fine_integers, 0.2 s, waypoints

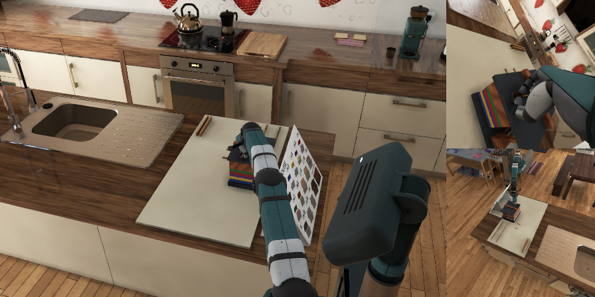R 314 -767 173, -8 -9 -99, 43 -90 4, 4, tips 18 33 106, 18 58 108, 6 45 62. Base. Camera 87 600 1227, 18 -79 -59, -98 -21 -2
31425,-76730,17270,29963,6718,-1476,357,1753,3325,10629,1819,5834,10832,623,4530,6234,0,0,0

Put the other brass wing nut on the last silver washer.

31429,-76746,17152,29954,6731,-1453,195,1754,3324,10728,1821,5729,10819,625,4533,6224,-1,0,-2
